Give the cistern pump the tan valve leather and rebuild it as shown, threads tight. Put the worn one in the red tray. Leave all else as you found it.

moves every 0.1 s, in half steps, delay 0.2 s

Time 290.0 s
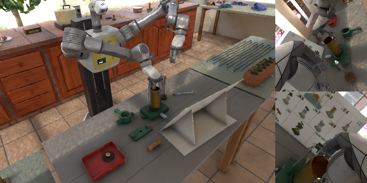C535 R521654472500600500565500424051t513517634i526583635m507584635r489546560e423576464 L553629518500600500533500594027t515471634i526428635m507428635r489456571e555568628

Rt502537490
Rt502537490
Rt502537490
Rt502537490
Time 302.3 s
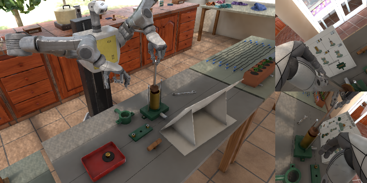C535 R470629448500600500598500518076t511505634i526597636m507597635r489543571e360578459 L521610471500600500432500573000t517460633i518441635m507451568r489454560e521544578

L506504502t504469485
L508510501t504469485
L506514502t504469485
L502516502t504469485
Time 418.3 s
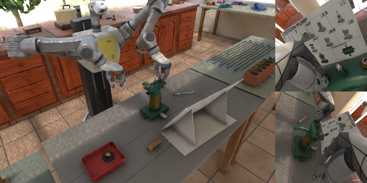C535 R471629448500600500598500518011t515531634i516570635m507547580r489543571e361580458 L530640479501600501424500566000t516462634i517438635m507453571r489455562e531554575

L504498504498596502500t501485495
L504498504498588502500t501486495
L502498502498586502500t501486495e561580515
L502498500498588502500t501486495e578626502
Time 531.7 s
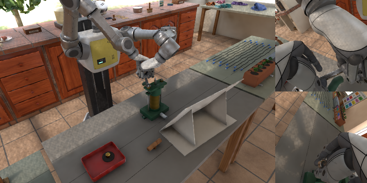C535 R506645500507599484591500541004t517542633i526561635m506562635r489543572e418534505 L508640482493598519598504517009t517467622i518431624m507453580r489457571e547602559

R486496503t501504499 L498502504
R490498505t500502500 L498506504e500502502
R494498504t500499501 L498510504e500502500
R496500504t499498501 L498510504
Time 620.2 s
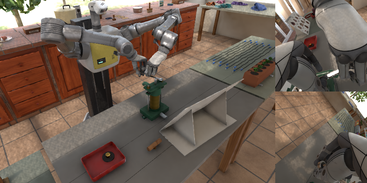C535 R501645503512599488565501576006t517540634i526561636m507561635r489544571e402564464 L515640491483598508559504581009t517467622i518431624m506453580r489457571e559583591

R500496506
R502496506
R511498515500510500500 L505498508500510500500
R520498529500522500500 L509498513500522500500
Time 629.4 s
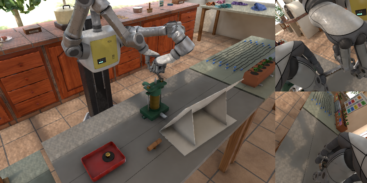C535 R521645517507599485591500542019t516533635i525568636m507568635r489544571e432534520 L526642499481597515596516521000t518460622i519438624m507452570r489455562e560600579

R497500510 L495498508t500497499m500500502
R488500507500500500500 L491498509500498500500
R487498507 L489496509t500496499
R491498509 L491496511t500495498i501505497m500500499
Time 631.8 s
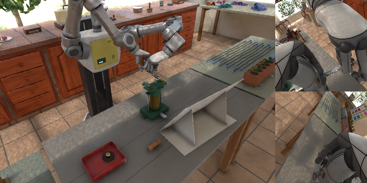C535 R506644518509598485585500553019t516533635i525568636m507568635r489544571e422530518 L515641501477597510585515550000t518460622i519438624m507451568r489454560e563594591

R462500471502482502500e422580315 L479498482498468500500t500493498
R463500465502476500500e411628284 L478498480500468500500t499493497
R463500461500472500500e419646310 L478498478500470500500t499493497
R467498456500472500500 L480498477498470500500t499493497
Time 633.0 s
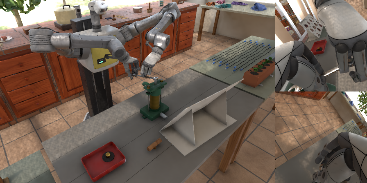C535 R488644496516598491548500588019t516533635i525568636m507568635r489544571e389573457 L506641488475597495541515590000t518460622i519438624m507451568r489454560e556574594

R496498480500484500500 L497496490500484498500t499493498e463454483
R497500490 L500498494500490500500t499493497e477474488
R500500498 L500498500t499493497e493494492
Lt499493497e502504496
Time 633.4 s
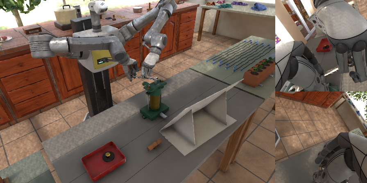C535 R487644491517598493536500593019t516533635i525568636m507568635r489544571e389579455 L505641485477597492529515595000t518460623i519438624m507451568r489454560e548563591

Lt499493498
L498498502500500498500t499493498
Lt499493498
Lt499493497
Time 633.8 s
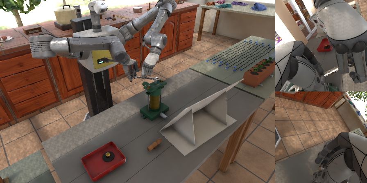C535 R487645491516598493536500593019t516533635i525568636m507568635r489544571e389579455 L505641485477597491528515595000t518460623i519438624m507451568r489454560e546561591

R500498504 Lt499493497
Lt499493497
Lt499493497
Lt499493497
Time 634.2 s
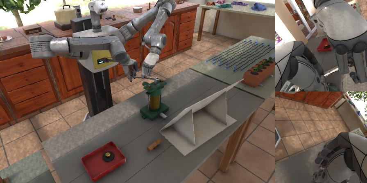C535 R487645491516598493536500593019t516533635i525568636m507568635r489544571e389579455 L505641485477597491528515595000t518460622i519438624m507451568r489454560e546561591

Lt498493498
R500500502500498500500 L500500502498496500500t498493498
R504500500 L500500502498488500500t498493498
R506500498502498500500 L500496504498486500500t498493497
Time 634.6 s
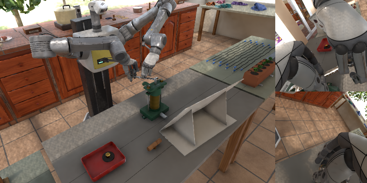C535 R488645491516598493536500593019t516533635i525568636m507568635r489544571e389579455 L505641485477597491528515595000t518460622i519438624m507451568r489454560e546561591

Lt498493497
Rt500501499 Lt498493497
Lt498493497
Lt498493497
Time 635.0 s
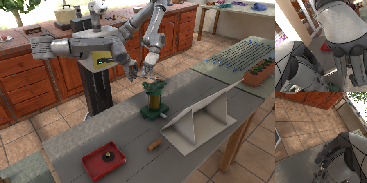C535 R488645490516599495535499594019t516533635i525568636m507568635r489544571e390580454 L506641485478597489522516596000t518460622i519438624m507451568r489454560e537551589

Lt498493498
Lt498493498
L498500504t498493498
Lt498493497
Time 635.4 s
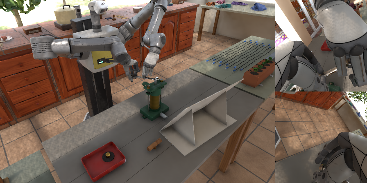C535 R489645491516599495535499594018t516534634i525568636m507568635r489544571e390580454 L506641485478597489522516596000t518460623i519438624m507451568r489454560e537551589

Lt498493497
L498498504t498493497
Lt498493497
L498498502498500500500t498493497
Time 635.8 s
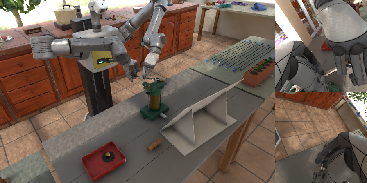C535 R489645490516599495535499594018t516534634i525568636m507568635r489544571e390580454 L506641485478597489522516596000t518460622i519438624m507451568r489454560e537551589

R498498498498496500500 L500500500496504500500t498493497
R496498494498494500500 L502502498494508500500t498493498
L506502500t498493498
Lt498493498
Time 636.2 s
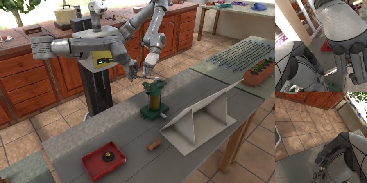C535 R488645490516598494533500594018t516534634i525568636m507568635r489544571e390580454 L506641485477597487524518596000t518460622i519438624m507451568r489454560e538552589

L496498504498500502500t498493497
Lt498493497
L496498502t498493497
Lt497493497
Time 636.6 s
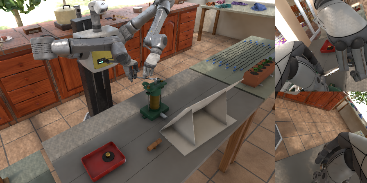C535 R488645490516598494532500595018t516534634i525568636m507568635r489544571e390581454 L507641484476596486525520595000t518460622i519438624m507451568r489454560e542556591

R502498500 L498498502504496500500t497493497
R506498500e510498501 L498496502506494498500t497493497
R508498501 L502496502t497493498
R508498501 L506496502t497493498
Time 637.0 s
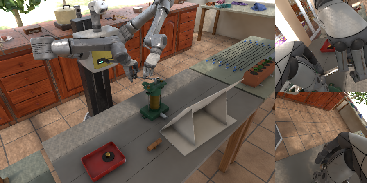C535 R488645489516599494532500595018t516534634i525568636m507568635r489544571e390581454 L507641484476596487523518596000t518460622i519438624m507451568r489454560e542555591

R508498503 L508500503t497493498
L504504504500498500500t497493497
R502498502 L500504500500496500500t497493497
R500498502 L496502498500496500500t497493497
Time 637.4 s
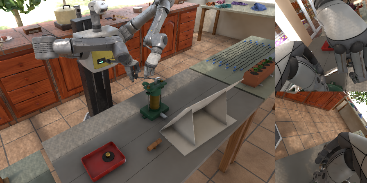C535 R490645489516599494532500595018t516534634i525568636m507568635r489544571e392580454 L509641484477597488522517596000t518460623i519438624m507451568r489454560e542556591

R502498502t500500501 L494502502500502500500t497493497
L503500508500508500500t497493498e570574523
L511498507500504500500t497493498e562566523
R504500504 L510496505498498500500t497493498
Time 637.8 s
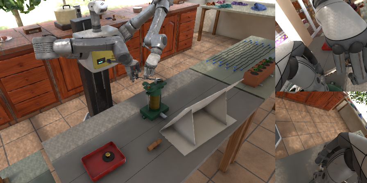C535 R491645489516598494532500595018t516533634i525568636m507568635r489544571e393580454 L508642484477597489522517596000t518460622i519438624m507451568r489454560e540554590

R500498502 L500494502t497493497i502509495
Lt497493497
Lt497493497
Lt497493497
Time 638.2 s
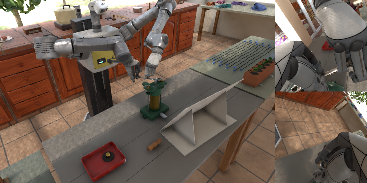C535 R491645489516598494532500595018t516534635i525568636m507568635r489544571e394580454 L509641484477597488523517596000t518460623i519438624m507451568r489454560e546560593

Lt497493497i501508496
Lt497493497
Rt501505500i500495500m500497500 Lt497493497
Rt501506500i500494500m500495500 Lt497493497
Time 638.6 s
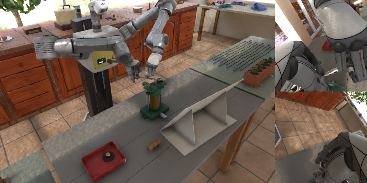C535 R491645489516599494532500595018t516534635i525568636m507568635r489544571e394580454 L510641484477597488523517596000t518461622i519438624m507451568r489454560e547560593

Rm500495500 L498500502t497493497
Rt500503499i500498499m500499500 L498500502500498500500t497493498
Rt501507498i500496499m500498499r500500499 Lt497493498
Rt500501500i500499500m500498500r500499500 Lt497493498
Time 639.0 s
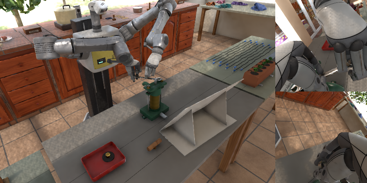C535 R491645489516598494532500595008t517539635i525562636m507563635r489544571e393580454 L510641484477597488523517596000t518461622i519438624m507451568r489454560e547561593

Lt497492497
Ri500501500 Lt497492497
Rt500499500 Lt497492497
Rr500501500 Lt497492497
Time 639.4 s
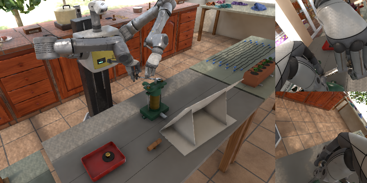C535 R491645489516598494532500595005t517540635i525561635m507561635r489543571e393580454 L510641484477597488522517596000t518461623i519438624m507451568r489454560e546560592

Lt497492497
Lt499496498i501504498
Lt500501500i500501500
Li500499500
Lt500501500
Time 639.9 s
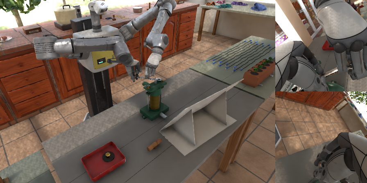C535 R491645489516598494532500595006t517539635i525561635m507561635r489544571e393580454 L510641484477597488522517596000t518461622i519438624m507451568r489454560e546560592

Lt500501500i500498500
Lt500502500i500498500
Lt499505500i499495500m500501502r500501502
Li499494500m500501506r500501506
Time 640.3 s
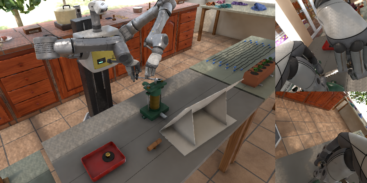C535 R491645489516598494532500595006t517539635i525561635m507561635r489544571e393580454 L510641484477597488522517596002t517463623i519437624m507451568r489454560e546560592

Lm500500506r500503507
Lm500500507r500502507
Lm500501505r500501505
Lm500501504r500500504
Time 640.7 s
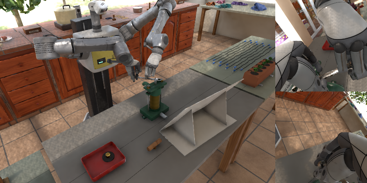C535 R491645489516598494532500595006t517539635i525561635m507561635r489544571e394580454 L510641484477597488522517596010t517467623i518431624m507452574r489456566e546560592

Lm500500502
Lm500500502
L496500502504500498500m500500502
L496500500508502497500
R500498498 L496498498510502497500
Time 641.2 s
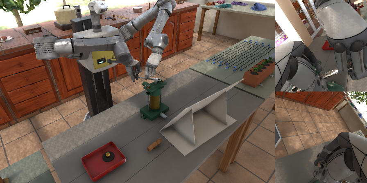C535 R491645489516598494532500595006t517539635i525561635m507561635r489544571e394580454 L510641484477597488522517596010t517467623i518430624m507453579r489457571e546560592

R501498490 L500496498512502497500
R504498496 L500492500512502497500
R507498512 L500492500512502497500
R507498515 L502492500510502497500
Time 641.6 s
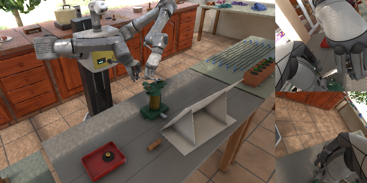C535 R492645488516598494532500595006t517539635i526561635m507561635r489544571e394581454 L510641484479598495523510597010t517467623i518430624m507453580r489457571e548563591

R504498500 L506494502
R503498490t500501500 L506498502
R508500493 L506498502
R510500501 L504498502
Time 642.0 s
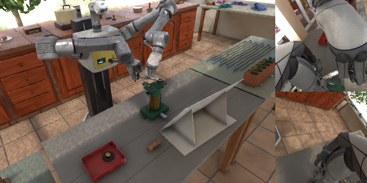C535 R493645489516598494532500595006t517539635i526561635m507561635r489544571e395581454 L510640484481598501525504597010t517467623i518430624m507453580r489457571e549566589

R508498505e516498503
hold
R498498502
L498498502
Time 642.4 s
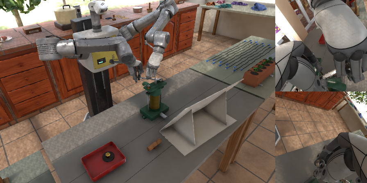C535 R495645488516599494532500595006t517540635i526561635m507561635r489544571e397581454 L512640484481598501524503597010t517467623i518430624m507453580r489457571e550566589

R496498500
hold
hold
Rt500501499
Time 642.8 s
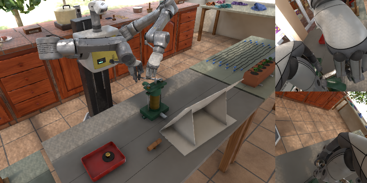C535 R495645488516598494533500595006t517540635i526561635m507561635r489544571e397581454 L512640484481598501524504597010t517467623i518430624m507453580r489457571e550566590

R498498506 L498498502500502500500
R499498514500502500500 L498498504500504500500
R504498528500512500500i500500501 L501500510500512500500
R511498543500526500500 L506500520500526500500
R513498543500528500500i500499500 L506498522500528500500
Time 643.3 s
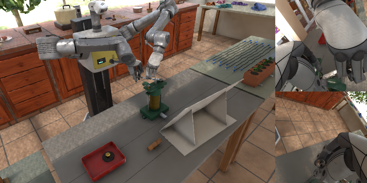C535 R495645489516599494533500594005t517540634i526561635m507561635r489544571e397581454 L512640484481598502526504597010t517467623i518430624m507453580r489457571e550567590

L505498514500516500500
R501496512500504498500t501507499i500500499
Rt501508499
Rt502510498
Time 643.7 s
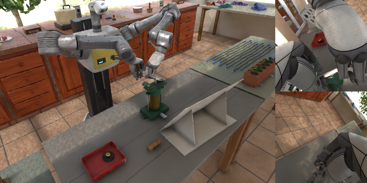C535 R497645495515599492547500588011t516534635i526561636m507561635r489544571e397575457 L513640487481598504540504592010t517467623i518430624m507453580r489457571e555574591

Rt502510498
Rt502511498
R500498506 L502498504
Rt502512497
hold
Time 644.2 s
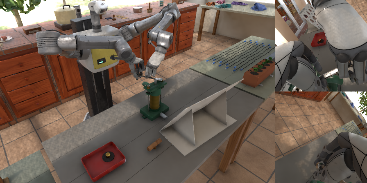C535 R497645495516598492547500588009t516536635i526561635m507561635r489544571e397575457 L513640487481598505540503592010t517467623i518430624m507453580r489457571e555574591

Rt502512496
Rt502512496
R501498508500502500500t502512496 L500498504500502500500
R508498519500510500500e513482511 L503498510500510500500
R512498531498516500500t502512497 L503498514500518500500
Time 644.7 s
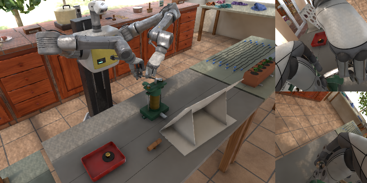C535 R497645495516598492547500588007t516538635i526561635m507561635r489544571e397576457 L513640487481598505540503591010t517467623i518430624m507453580r489457571e555574591

R517496539498520500500 L505498518498522500500
R519496537500522500500t503514496 L507498517498520500500
R512496525500514500500 L505498514500514500500
Rt503516495
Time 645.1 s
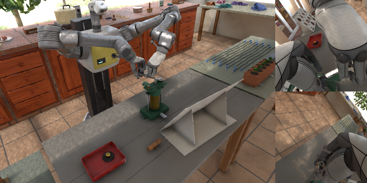C535 R499645499514599490557500582009t516537635i526561635m507561635r489544571e399570460 L514640489482598506551504586010t517467623i518430624m507453580r489457571e557578591

R503498508 L500498502
R503498508t503516495
hold
R509496517498504500500t503516496 L503498508500504500500
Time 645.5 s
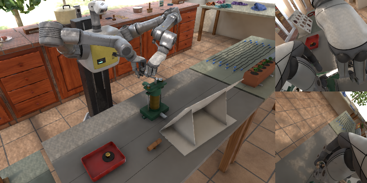C535 R500645500514599490561500579007t516538634i526561635m507561635r489544571e400567462 L514640490483598508555503584010t517467623i518430624m507453580r489457571e558581591

R514496525498510500500 L503498510500508500500
R518498529498514500500 L505498512500512502500e503514492
R520496527500514500500t503516495 L507498513500514502500e503514492
R514496521 L505498510498510500500
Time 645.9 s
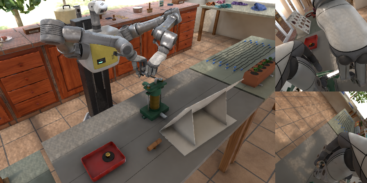C535 R501645502513599489564500577006t517539635i526561635m507561635r489544571e401565463 L515640490483598508558503581010t517467623i518430624m507453580r489457571e558581591

hold
R505498508498502500500
hold
L500498504
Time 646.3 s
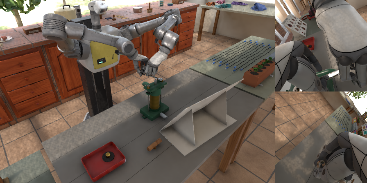C535 R503645504512599489568500573005t517540635i526561635m507561635r489544571e404561467 L515640491483598509563504578010t517467623i518430624m507453580r489457571e559583591

R507496510500502498500 L502498504500502500500
R518496521500512498500e527466534 L507498510500514500500
R526496530498522500500e543438565 L509498515500522500500
R524496528498518500500t503514495e538450555 L509500515500518500500
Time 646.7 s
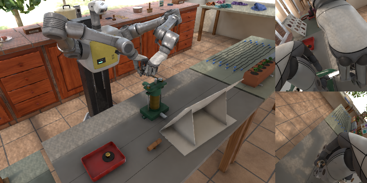C535 R503645504513599488570499572005t517540635i526561635m507561635r489544571e404560467 L516640491483598509564504577010t517467623i518430624m507453580r489457571e559583590

Re520482525
R505496508
L498498500
hold
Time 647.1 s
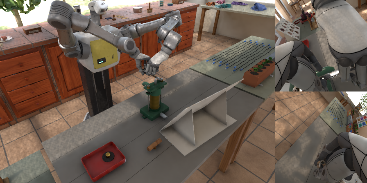C535 R506645508511599487576500564005t517540634i526561635m507561635r489544571e409551477 L517640493484598511571504570010t517467623i518430624m507453580r489457571e559586589

hold
R520496521498510500500t502512496 L509498511500514500500
R532496528498518500500 L513498515500526500500
R528494526498514500500t502512496 L513498515500522502500
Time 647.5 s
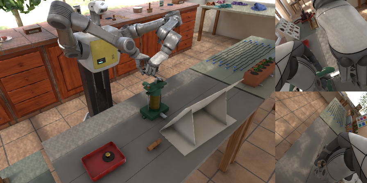C535 R506645508511599487577500564004t517541634i526561635m507561635r489544571e409551477 L517640493485598511572503570010t517467623i518430624m507453580r489457571e559586589

R517494517
Rt504521494
Rt504524494
Rt505525493
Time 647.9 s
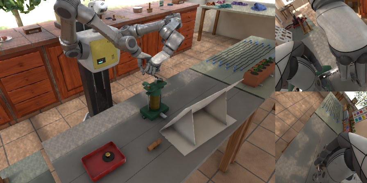C535 R509645510510599486582500557013t515532636i526561635m507561635r489544571e416542489 L519640495486598513580504560010t517467623i518430624m507453580r489457571e560589587

Rt505525493
Rt505526492 L504500506
Rt505528491 L504500506
Rt506529491
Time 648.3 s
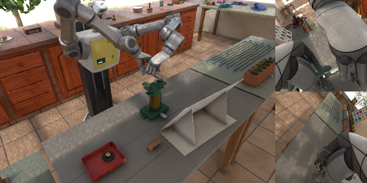C535 R509645510510598486582500557012t516533636i526561635m507561635r489544571e416542490 L519640495486598513580503560010t517467623i518430624m507453580r489457571e560589587

Rt506529490
Rt506530490 L502498506
Rt506530490
R507496512498498500500 L500498504500496500500
R498496506500494500500 L496500500500488500500
R492494499500492500500 L496500498498484500500
